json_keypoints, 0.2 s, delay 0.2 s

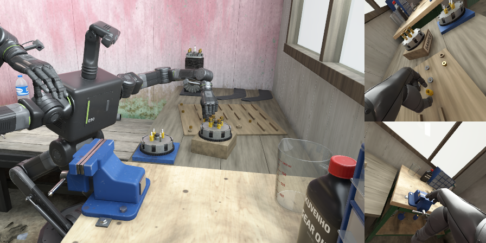R 329 -376 303, 35 0 -94, 94 1 35, 96, tips 15 -12 123, 21 106 124, 4 106 125, -13 107 122, -28 104 102. L 457 400 38, 0 0 -100, -67 74 0, 16, tips 15 -25 124, 15 -68 126, 6 -43 74, -10 -40 66, -21 -39 59. Base. Camera 1056 -906 541, -46 82 -34, 87 50 2
{"right": {"points": [287.3, -376.0, 416.1, 274.4, -376.5, 283.4, 383.2, -375.8, 323.5], "thumb": [14.9, -12.0, 123.1], "index": [21.1, 105.6, 124.2], "middle": [3.9, 106.3, 125.3], "ring": [-12.5, 106.7, 121.6], "little": [-28.2, 104.4, 102.2]}, "left": {"points": [456.7, 400.4, 157.9, 444.7, 413.3, 37.9, 468.5, 386.9, 37.9], "thumb": [14.7, -25.3, 124.3], "index": [15.0, -68.5, 125.7], "middle": [6.4, -43.2, 73.6], "ring": [-9.7, -40.0, 65.9], "little": [-21.3, -39.3, 59.4]}, "base": [0.0, 0.0, 0.000]}

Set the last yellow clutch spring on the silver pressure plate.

{"right": {"points": [287.3, -376.2, 416.1, 274.2, -376.5, 283.5, 383.1, -375.9, 323.5]}, "left": {"points": [456.0, 400.0, 154.4, 445.8, 411.1, 34.4, 466.2, 388.4, 34.4], "thumb": [14.8, -30.3, 124.3], "index": [15.0, -62.5, 125.7], "middle": [6.3, -43.3, 73.8], "ring": [-9.7, -40.0, 66.0], "little": [-21.2, -39.4, 59.4]}}
